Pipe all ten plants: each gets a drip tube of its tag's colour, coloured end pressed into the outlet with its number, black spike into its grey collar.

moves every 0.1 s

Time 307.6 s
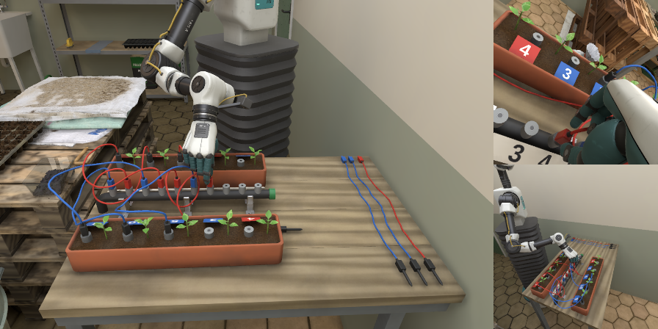C533 R478622423500600498488498401013t515527624i515566626m506544570r491540562l479539558e435582515

R503477500499500502500t501500500i500501500m500500504r500500502l500500502
R506471500499499503500t500502500i500498500m500500503r500500502
R509468498498498505500t500502500m500500502
R517472494498496508500i500498500r500500502
R527479490498494509500
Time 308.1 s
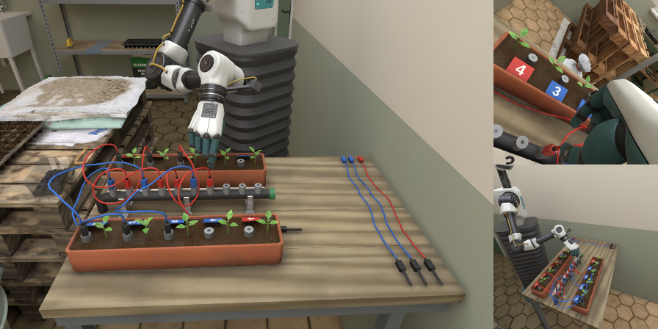C533 R483609421491599495492494401011t515529624i515565626m507543574r491540565l478539559e439582511

R537487487499491510500
R544494484499489510500
R549498482499488511500
R550500482498488513500
R550499482498488514500
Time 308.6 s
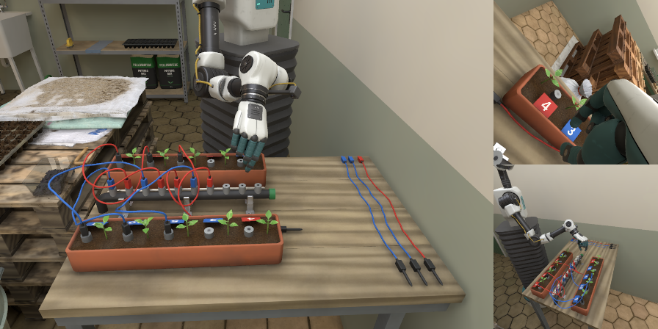C533 R505607412473596489513493401010t515529624i515565626m507543574r491540565l478539559e476590507

R550500483498488514500
R548501484497488514500
R544505485496489513500
R536513488497491511500
R526525492498493509500
